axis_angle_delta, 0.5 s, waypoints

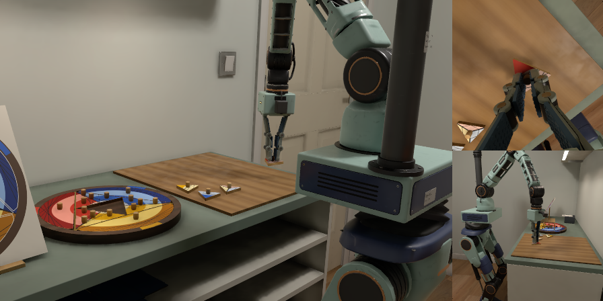R 446 -223 84, 1 0 -100, -54 -84 0, 10. Base. Camera -410 918 410, 66 -72 -22, -73 -68 4

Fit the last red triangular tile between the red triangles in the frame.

position: 2.6 18.0 0.4; rotation: 0.00 0.01 1.00 23.2; gripper: 0.7
base: 0.0 0.0 0.0
